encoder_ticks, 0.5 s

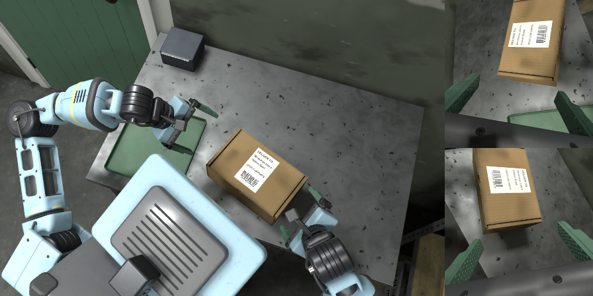R joints 138 59 -68 119 -80 77 -29, 500 -189 215, 47 46 -75, 87 -7 50, 110. L joints 148 50 -82 109 -73 68 -39, 531 132 220, 38 -53 -76, -87 8 -49, 110. Torso joints 286. Base. Camera 209 -174 1161, 31 23 -92, 57 -82 -1
3621,2723,1278,3399,1138,2921,1720,110,3731,2618,1111,3286,1217,2823,1599,110,286,0,0,2048

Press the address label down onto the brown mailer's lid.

done
